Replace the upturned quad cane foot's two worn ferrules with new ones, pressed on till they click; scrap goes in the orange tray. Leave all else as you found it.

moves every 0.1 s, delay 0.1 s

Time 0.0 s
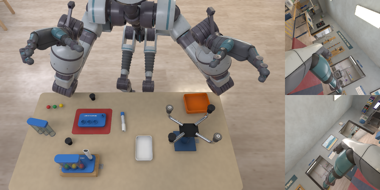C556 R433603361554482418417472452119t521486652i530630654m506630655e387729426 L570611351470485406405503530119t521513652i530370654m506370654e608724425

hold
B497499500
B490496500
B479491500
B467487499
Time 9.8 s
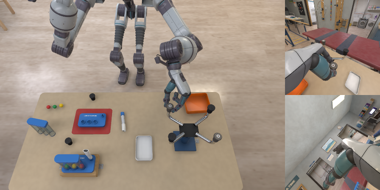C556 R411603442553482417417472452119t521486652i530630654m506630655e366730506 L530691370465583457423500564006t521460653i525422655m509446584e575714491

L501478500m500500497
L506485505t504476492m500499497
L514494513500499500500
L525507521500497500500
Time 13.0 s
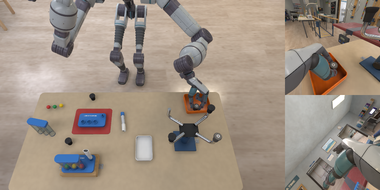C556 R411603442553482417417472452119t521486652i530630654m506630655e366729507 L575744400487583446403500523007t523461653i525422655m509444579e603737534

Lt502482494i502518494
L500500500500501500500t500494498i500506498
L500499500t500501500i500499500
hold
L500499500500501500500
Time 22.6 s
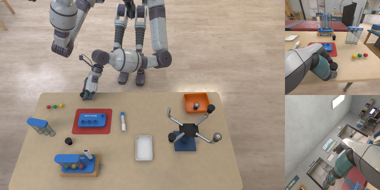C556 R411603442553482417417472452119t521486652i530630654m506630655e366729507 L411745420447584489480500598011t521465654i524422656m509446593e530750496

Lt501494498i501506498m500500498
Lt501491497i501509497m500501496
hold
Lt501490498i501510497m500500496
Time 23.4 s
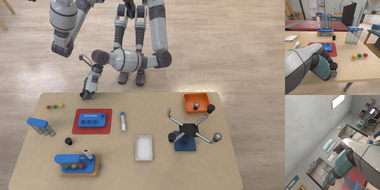C556 R411603442553482417417472452119t521486652i530630654m506630655e366729507 L411745420447584489480500598007t521463653i524424655m509446585e530750496

Lm500500496
L500494500
L500484500m500499497
L506471497e501486489
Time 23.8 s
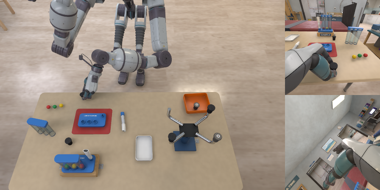C556 R411603442553482417417472452119t521486652i530630654m506630655e366730507 L412744420447584489479500598007t521463653i524424655m509446581e530750496

L516462493e508480486
L531457486500499500500m500499499
L543457481500497500500
L552459477500494500500
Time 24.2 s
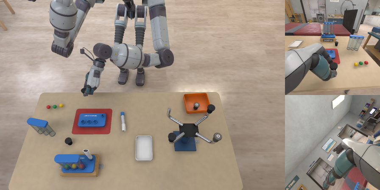C556 R411603442553482417417472452119t521486652i530630654m506630655e366729506 L420729416447584488478500598008t521463653i524424655m509444579e533744492

L556462476500491500500e528479492
L558466475500489499500e528478493
L559467475500488499500e526479495
L559469474501488500500e523481496
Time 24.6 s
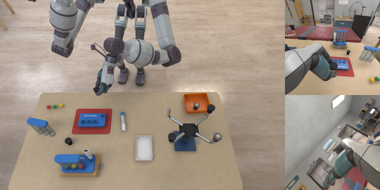C556 R411603442553482417417472452119t521486652i530630654m506630655e366730506 L442714406449584482466500594008t521463653i524424655m509444579e543736489

L559470474500487500500e523481497
L559472474500487499500e522481497
L559473475500487499500e521481498
L561474474500487500500e521481498
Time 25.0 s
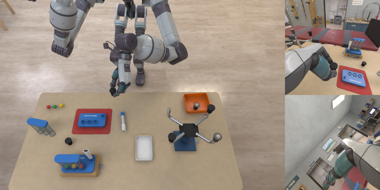C556 R411603442553482417417472452119t521486652i530630654m506630655e366730507 L469701394454584472449500586008t521463653i524424655m509444579e555726487

L561475475500487500500e520481499
L561476474500486499500e519480499
L561477474500486499500e518480499
L562479474499487499500e518481500
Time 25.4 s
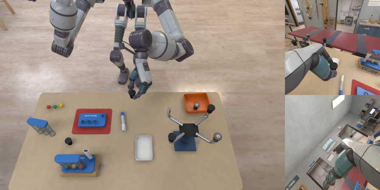C556 R411603442553482417417472452119t521486652i530630654m506630655e366729507 L494691384459584465434499575008t521463653i524424655m509444579e563718487

L563481474499489499500e518483501
L560485475499491500500e518484502
L556490477500493500500e517487504
L548497481e515492505
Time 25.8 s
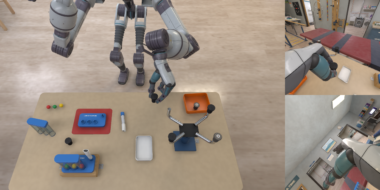C556 R411603442553482417417472452119t521486652i530630654m506630655e366730506 L516686375464584460425499567008t521463653i524424655m509444579e568713487

L539503484499497499500e513497506
L526511489
L513512494
L505510498500500500500
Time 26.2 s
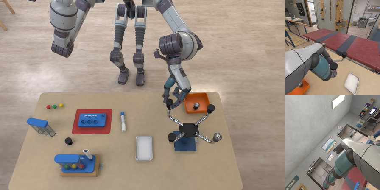C556 R411603442553482417417472452119t521486652i530630654m506630655e366729506 L531688369466584459423500564008t521463653i524424655m509444579e574712490

hold
hold
hold
hold
L500506501
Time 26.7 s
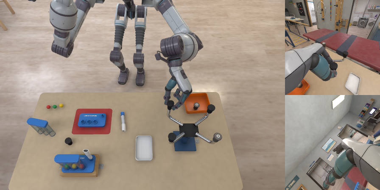C556 R411603442553482417417472452119t521486652i530630654m506630655e366729506 L531689369466584459423500564008t521463653i524424655m509444579e574713490

L499511501
L500514500
L500513500
L500513500
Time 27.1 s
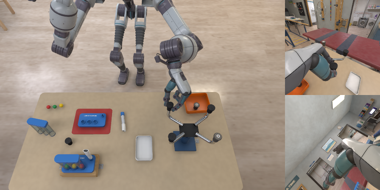C556 R411603442553482417417472452119t521486652i530630654m506630655e366730506 L531693369466584459423500564008t522463653i524425655m509444579e574715491

L499514500
L499513499
L499509498
hold
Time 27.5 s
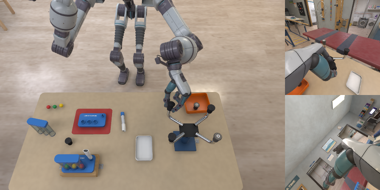C556 R411603442553482417417472452119t521486652i530630654m506630655e366730507 L531696370466584458423500564008t522463653i524424655m509444579e575717493

hold
hold
hold
L499499499
L499493500
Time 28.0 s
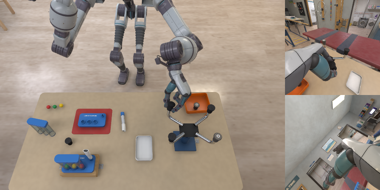C556 R411603442553482417417472452119t521486652i530630654m506630655e366730506 L531696369466584458423500564009t522463653i524424655m509444579e575717493

L499490500
L500489500
L501493501
hold
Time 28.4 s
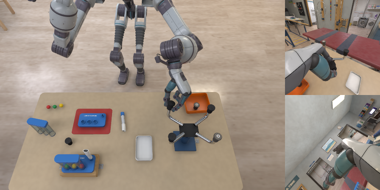C556 R411603442553482417417472452119t521486652i530630654m506630655e366729506 L531692369466584459423500564009t521463653i524424655m509444579e574715491

hold
hold
hold
hold
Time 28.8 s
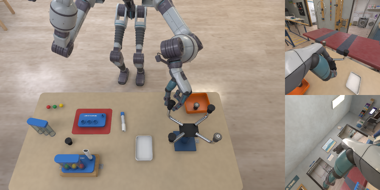C556 R411603442553482417417472452119t521486652i530630654m506630655e366729506 L531692370466584459423500564009t521463653i524424655m509444579e575715492

L499500499503500497500e498492496
L498500498506500495500
L498499498508500492500
L497500498510500491500
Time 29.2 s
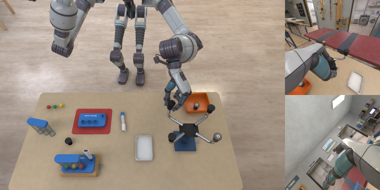C556 R411603442553482417417472452119t521486652i530630654m506630655e366729507 L531692369469588463423500564009t521463653i524424655m509444579e574712490

L498500497510500490500
L498500497510500491500
L498500498509500492500
L498500498507500493500
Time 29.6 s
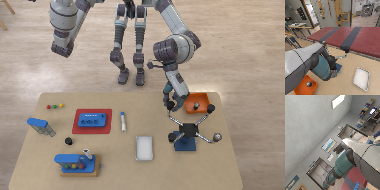C556 R411603442553482417417472452119t521486652i530630654m506630655e366729507 L531693369481595476424501564009t521463653i524424655m509444579e568705485

L499500499505500494500
L499501499504500496500
hold
hold
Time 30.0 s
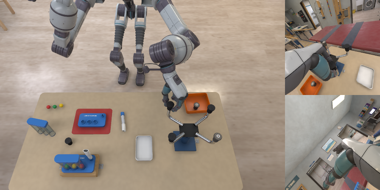C556 R411603442553482417417472452119t521486652i530630654m506630655e366729507 L530693369487598483424501564009t521463653i524424655m509444579e565701482

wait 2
L499500499
L499501499
hold
L500503500
